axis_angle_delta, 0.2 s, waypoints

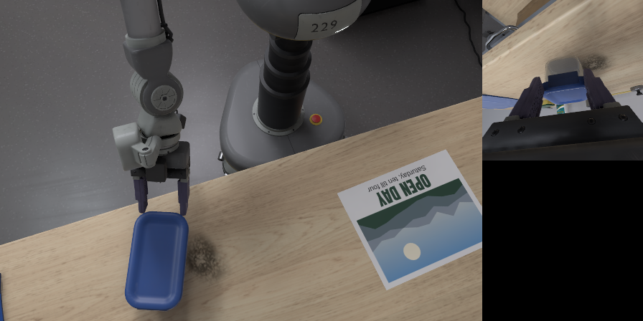R 441 -445 67, 58 -23 -78, 37 93 0, 64. Camera 694 -381 853, -35 12 -93, 31 95 0

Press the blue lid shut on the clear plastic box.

position: 1.0 -0.3 2.6; gripper: 2.4
